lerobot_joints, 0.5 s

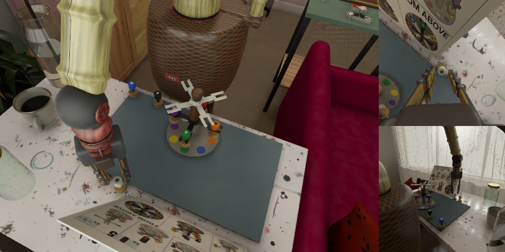R joints -6 30 35 84 0 31 -43, 615 62 85, 0 0 -100, 75 -66 0, 37. Torso joints 266. Camera 783 330 680, -55 -23 -80, -45 89 5
{"j1.pos": -5.9, "j2.pos": 30.2, "j3.pos": 34.9, "j4.pos": 83.6, "j5.pos": 0.2, "j6.pos": 31.0, "j7.pos": -42.6, "grip.pos": 28, "t1.pos": 266.0}

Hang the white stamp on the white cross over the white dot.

{"j1.pos": -6.0, "j2.pos": 32.1, "j3.pos": 35.7, "j4.pos": 82.7, "j5.pos": 0.2, "j6.pos": 29.3, "j7.pos": -42.6, "grip.pos": 28, "t1.pos": 265.9}
